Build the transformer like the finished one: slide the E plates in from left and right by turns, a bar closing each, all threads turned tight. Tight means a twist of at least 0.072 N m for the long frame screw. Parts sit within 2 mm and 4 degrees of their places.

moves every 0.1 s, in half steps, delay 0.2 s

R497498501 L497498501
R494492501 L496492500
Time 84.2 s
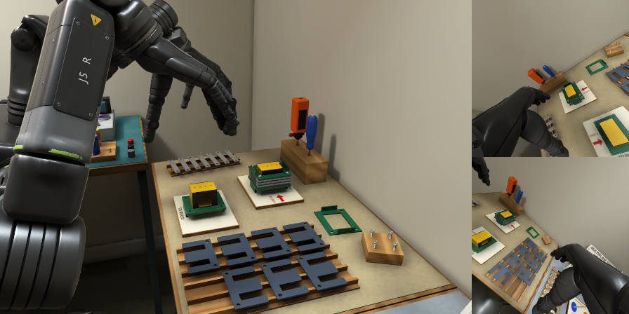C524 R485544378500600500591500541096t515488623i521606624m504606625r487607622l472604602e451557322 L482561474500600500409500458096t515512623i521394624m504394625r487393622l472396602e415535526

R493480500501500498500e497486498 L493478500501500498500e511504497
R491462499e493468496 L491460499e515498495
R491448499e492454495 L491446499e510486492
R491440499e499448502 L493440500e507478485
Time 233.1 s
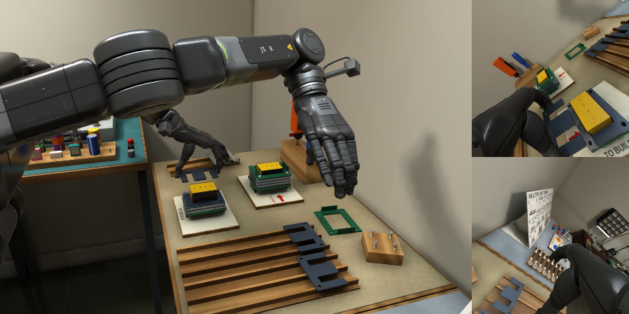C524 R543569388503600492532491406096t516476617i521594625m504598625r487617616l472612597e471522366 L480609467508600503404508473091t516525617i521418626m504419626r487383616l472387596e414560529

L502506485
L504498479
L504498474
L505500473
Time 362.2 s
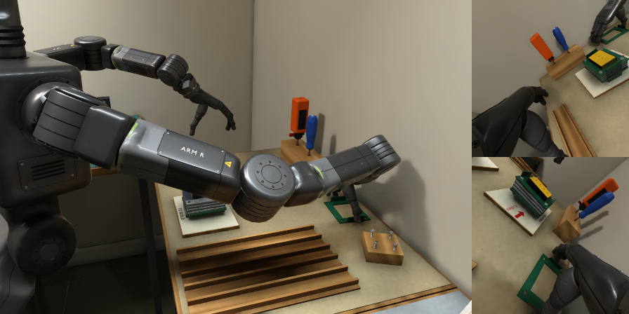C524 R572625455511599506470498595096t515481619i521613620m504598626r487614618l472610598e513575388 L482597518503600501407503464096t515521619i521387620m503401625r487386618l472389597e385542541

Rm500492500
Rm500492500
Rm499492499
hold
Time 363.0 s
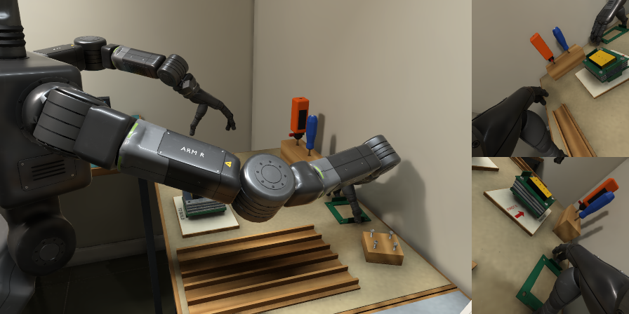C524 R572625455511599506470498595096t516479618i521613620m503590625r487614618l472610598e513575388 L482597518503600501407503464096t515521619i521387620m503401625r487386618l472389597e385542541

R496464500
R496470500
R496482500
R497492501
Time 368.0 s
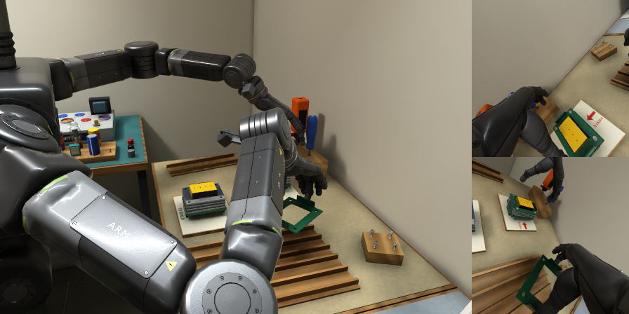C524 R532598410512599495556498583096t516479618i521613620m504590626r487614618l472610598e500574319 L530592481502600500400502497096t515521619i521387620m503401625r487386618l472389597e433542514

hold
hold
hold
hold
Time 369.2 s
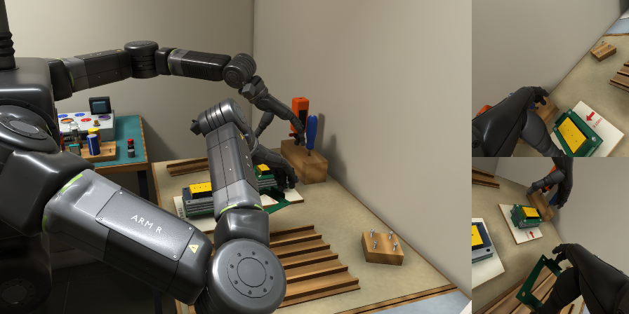C524 R515599424510599493571498570096t516479618i521613620m504590626r487614618l472610598e503580335 L530592481502600500400502497096t515521619i521387620m503401625r487386618l472389597e433542513

R409504573500528500500e500490628
R412502572500528500500e501464623
R413502571500526500500e506428619
R421502566500524500500e504406611
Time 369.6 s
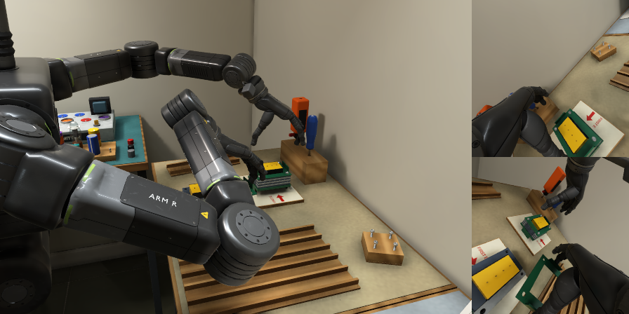C524 R497600439509599491583498555096t516479618i521613620m504590626r487614618l472610598e504583360 L530592481502600500400502497096t515521619i521387620m503401625r487386618l472389597e433542513

R442512547500518500500e499422580
R464518527499512502500e495454549
R483516513501506503500e498476522
R493506503e502482508
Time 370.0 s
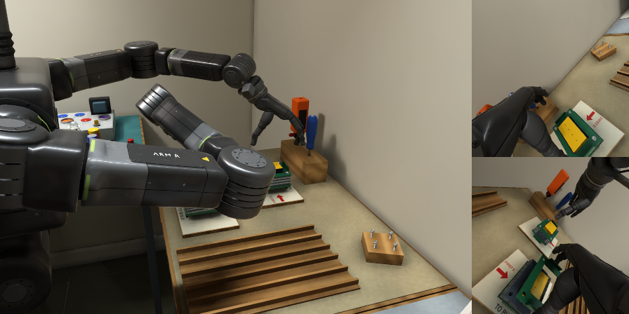C524 R484602450508599489590497543096t516479618i521613620m504590626r487614618l472610598e504568381 L530592481502600500400502497096t515521619i521387620m503401625r487386618l472389597e433542513

Re502490501
R499498497500500500500
hold
R497498498
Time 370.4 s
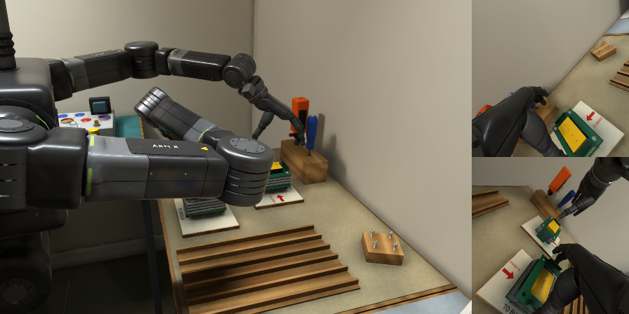C524 R483604452507599489591498541096t516479618i521613620m504590626r487614618l472610598e504564384 L530592481502600500400502497096t515521619i521387620m503401625r487386618l472389597e433542513

hold
hold
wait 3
R500498496
R501498494
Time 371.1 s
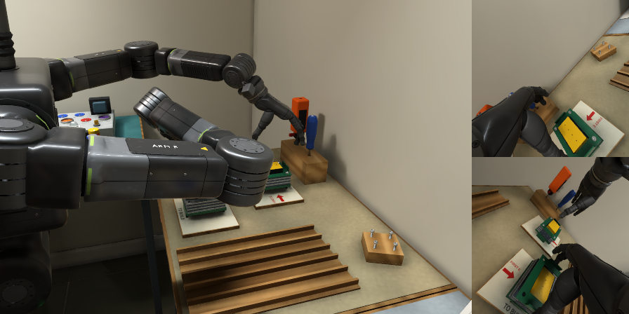C524 R482604452507599489591498541096t516479618i521613620m504590626r487614618l472610598e504564384 L530592481502600500400502497096t515521619i521387620m503401625r487386618l472389597e433542513

hold
hold
hold
R501504498499502502500e502494497
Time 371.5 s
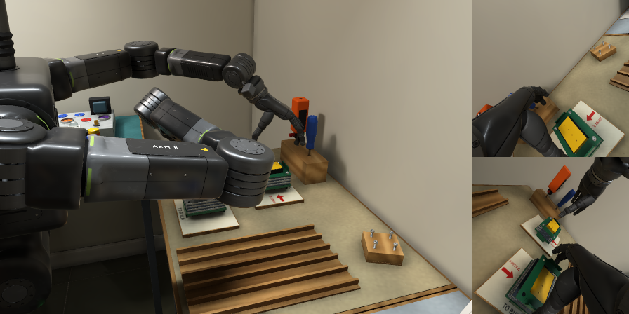C524 R483604451507599489591498541096t516479618i521613620m504590626r487614618l472610598e504564383 L530592481502600500400502497096t515521619i521387620m503401625r487386618l472389597e433542513

R504510498e505488496
R505514496e506486494
R500516496499500502500e505490496
R498516496e504490498
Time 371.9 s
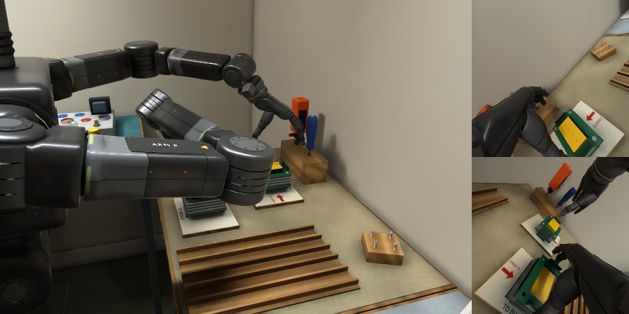C524 R483606451506599489592499540096t516479618i521613620m504590626r487614618l472610598e504563383 L530592481502600500400502497096t515521619i521387620m503401625r487386618l472389597e433541513

R497518498e503492499
Re503492499
hold
R499498497
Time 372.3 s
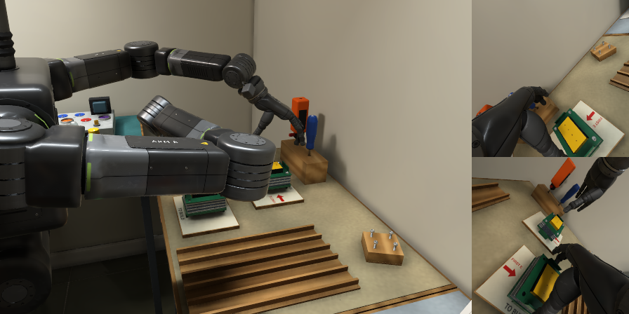C524 R483610451506599488592500540096t516479618i521613620m504590626r487614618l472610598e505561383 L530592481502600500400502497096t515521619i521387620m503401625r487386618l472389597e433542513

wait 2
Rt500501500m500508500l500501500
Rt500501500
Rt500499500m500508500
Rt500499500m500508499
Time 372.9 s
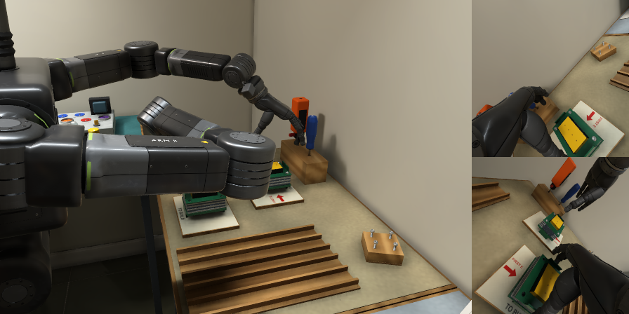C524 R483610451506599488592500540096t516479618i521613620m504591626r487614618l472611598e505561383 L530592481502600500400502497096t515521619i521387620m503401625r487386618l472389597e433542513

Rm500505500
Rt500501500
hold
hold
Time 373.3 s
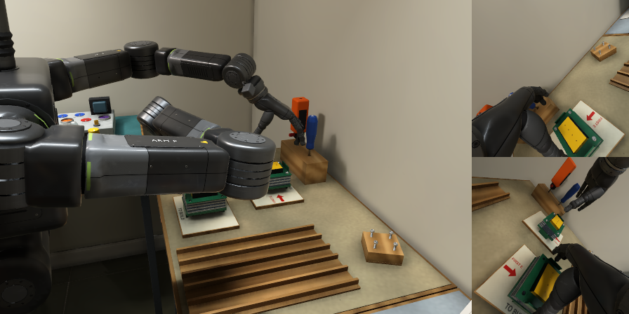C524 R483610451506599488592500540096t516478618i521613620m504602625r487614618l472611597e505561383 L530592481502600500400502497096t515521619i521387620m503401625r487386618l472389597e433542513

hold
R498498496512500500500e507492485
R499498494521502504500e511486474
R499496494521502504500
R499498494515502502500
hold
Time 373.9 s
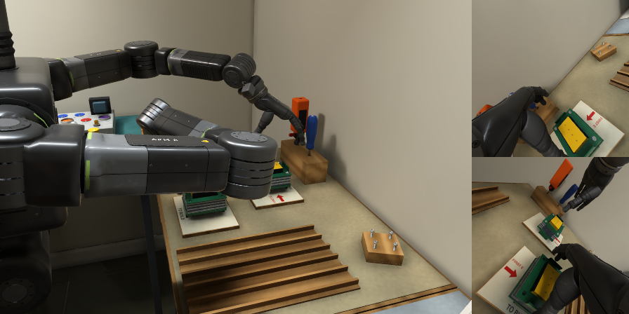C524 R483610451505600495592498540096t516479618i521613620m504602626r487614618l472611597e506560381 L530592481502600500400502497096t515521619i521387620m503401625r487386618l472389597e433541513

hold
hold
Rm500494500
Rm500492500
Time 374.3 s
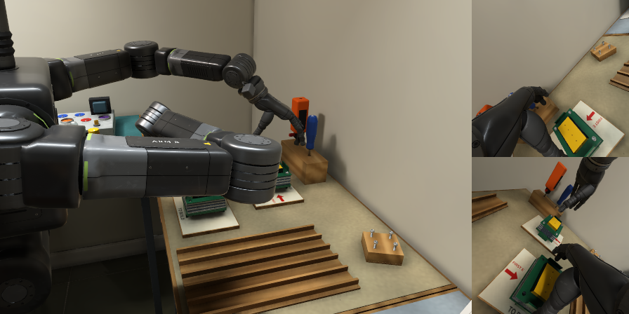C524 R483610450504600501592496539096t516479618i521613620m504602626r487614618l472611597e507560378 L530592481502600500400502497096t515521619i521387620m503401625r487386618l472389597e433542513

Rm500492500
Rm500492500
Rm500492500
Rm500492500
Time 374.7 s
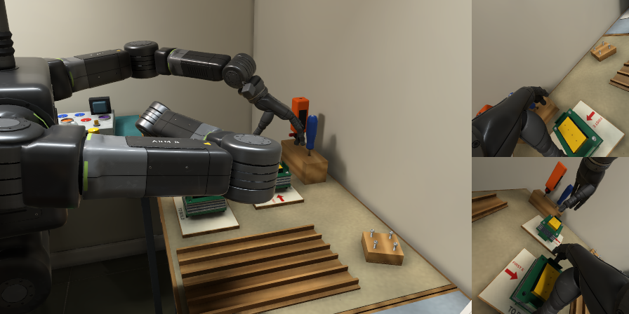C524 R483610450504600501592496539096t516479618i521613620m504594626r487614618l472611597e507560378 L530592481502600500400502497096t515521619i521387620m503401625r487386618l472389597e433542513

Rm500492499
Rm500492499
hold
Rm500492499
hold
Rm501492499
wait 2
R497496501
hold
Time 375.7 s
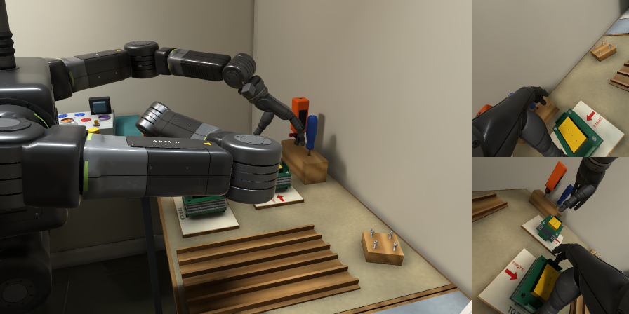C524 R483610451504600501592496539096t516478618i521613620m504589625r487614618l472611597e507560378 L530592481502600500400502497096t515521619i521387620m503401625r487386618l472389597e433542513

hold
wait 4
Rt500501500m500508500
Rt500501500
R498498499t499500500m501508500
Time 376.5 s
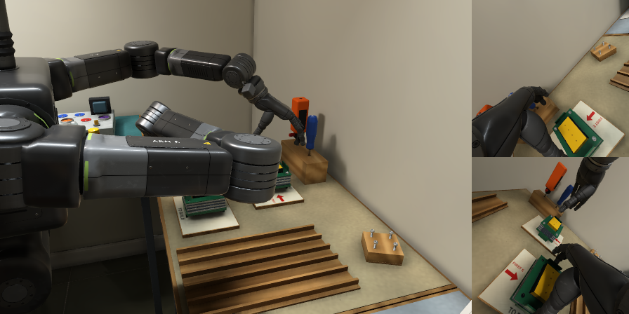C524 R483610451504600501592496539096t516478618i521613620m504589625r487614618l472611597e507560379 L530592481502600500400502497096t515521619i521387620m503401625r487386618l472389597e433542513

Rt500499500m500508500
hold
hold
hold
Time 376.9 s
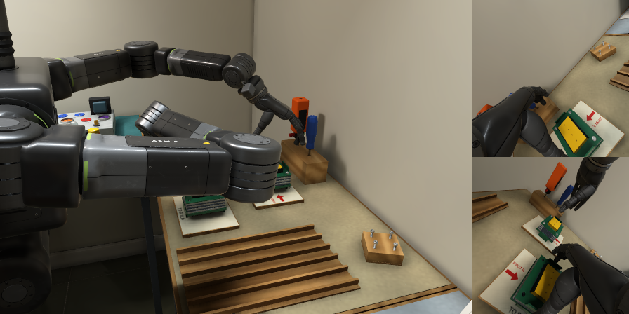C524 R483610451504600501592496539096t516478618i521613620m505598626r487614618l472611597e507560379 L530592481502600500400502497096t515521619i521387620m503401625r487386618l472389597e433542513

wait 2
R496478495
R494462494e503476502
R494466494
hold
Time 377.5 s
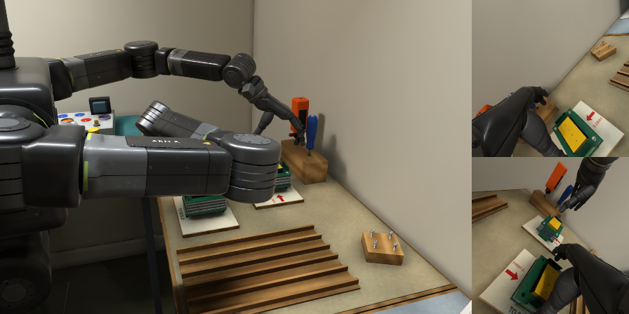C524 R483609451504600501592496539096t516477618i521613620m504602626r487614618l472611597e507560379 L530592481502600500400502497096t515521619i521387620m503401625r487386618l472389597e433542513

hold
R498498499
hold
Rt500501500
Rt500503502i500498502m500501500
Rt499506504i500496503m500502500r500498501l500499501
Rt499508505i500494504m500504500r500495503l500497503
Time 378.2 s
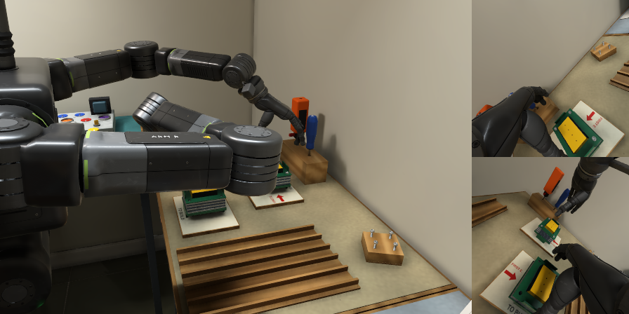C524 R482605450504600501592496539096t516478618i521613620m504602626r487614618l472611597e507557379 L530592481502600500400502497096t515521619i521387620m503401625r487386618l472389597e433542513

Rt499508504i500494503r500493503l500495504
Rr500494503l500495504
hold
Rr500499501
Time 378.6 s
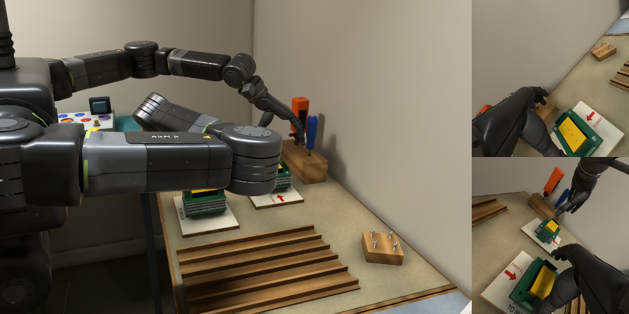C524 R482605450504600501592496539096t515485622i521607624m504605626r487610620l472608600e507557379 L530592481502600500400502497096t515521619i521387620m503401625r487386618l472389597e433542513

hold
hold
hold
hold
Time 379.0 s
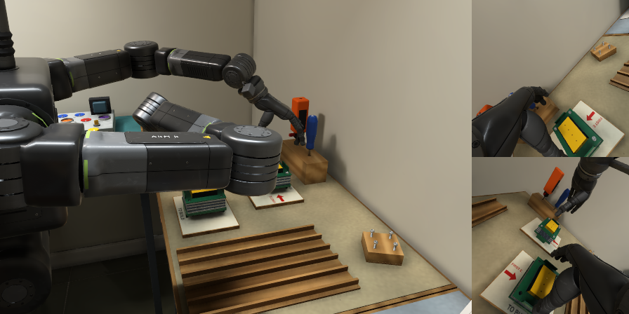C524 R482605450504600501592496539096t515488623i521605624m504606626r488607622l472605602e507557379 L530592481502600500400502497096t515521619i521387620m503401625r487386618l472389597e433542513

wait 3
R509480494500498500500t500509501i500493501m500497499r500496500l500497502
R522464488500496500500t500514501i500487501m500491499r500490500l500493504e513460475
R551466475500490500500t500516501i500486501m500488500r500489500l500492504e523446441
R580482463500486500500t500513500i500488500m500487500r500489500l500491504e526458405
R602494453499482502500t500513500i500489500m500487500r500489500l500491503e523490380
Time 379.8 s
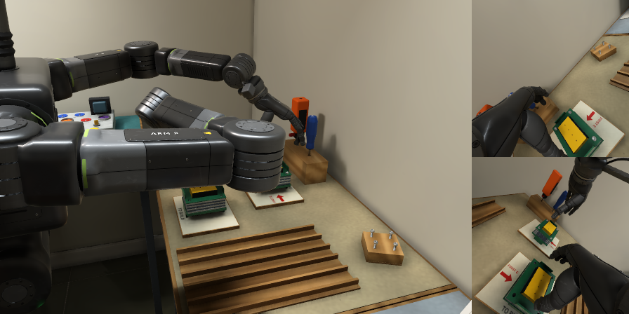C524 R485601449504600501591496540084t515499624i521595626m504600625r488600622l472600605e508554377 L530592481502600500400502497096t515521619i521387620m503401625r487386618l472389597e433542513

R607498449501480503500t500514500i500489500m499488500r500489500l500492503e515506375
R607498449502480501500t500514500i500489500m499488500r500489500l500489502
R610498449500480500500t500511500i500488500m500488500r500488500l500486501
R606496451500480500500t500509500i500488500m500488500r500488500
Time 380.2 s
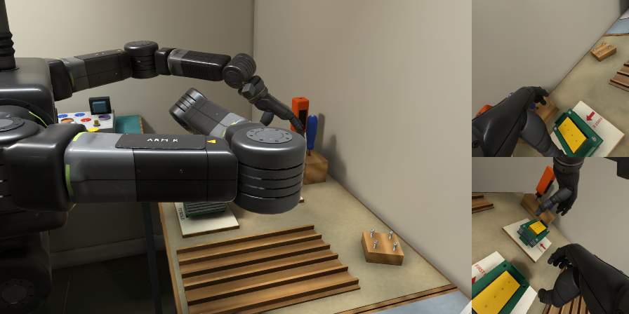C524 R504600440502600501586498552052t515515624i521581626m504584625r488586622l472589609e512549357 L530592481502600500400502497096t515521619i521387620m503401625r487386618l472389597e433542513

R609498450500478500500t500508500i500487500m500488500r500488500l500491499
R609498450500478500500t500507500i500494500m500489500r500487500l500490500e486492428
R609498450500480500500t500502500i500495500m500495500r500494500l500490500
R606496451500480500500t500503500m500496500r500495500l501495500
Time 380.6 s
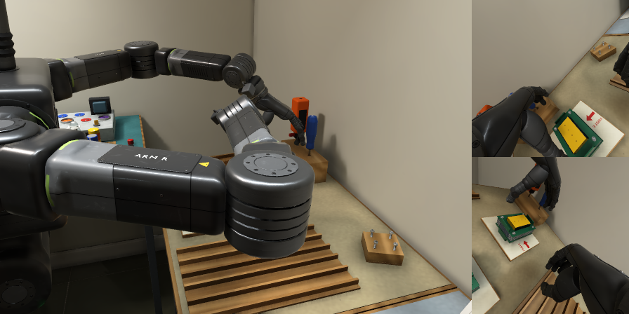C524 R526600431501600501577498563025t515527624i521566626m504568625r488571622l472574609e511550337 L530592480502600500400502497096t515521619i521387620m503401625r487386618l472389597e433542514

R606498451500480500500t501505499i500495499m500499500l501497500
R608500452498478499500t500501500i500499500m500498500
R605506453498480499500t500501500i500501500
R605514453498480499500t500499500
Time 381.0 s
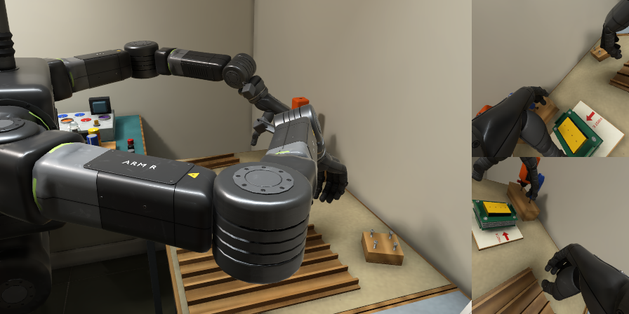C524 R548600421500600501568499573016t515532624i521561625m504564625r488564622l473566609e509549327 L530592480502600500400502497096t515521619i521387620m503401625r487386618l472389597e433542514

R604522454500480500500
R602530453500478500500
R599532456498480499500
R583530462499482497500
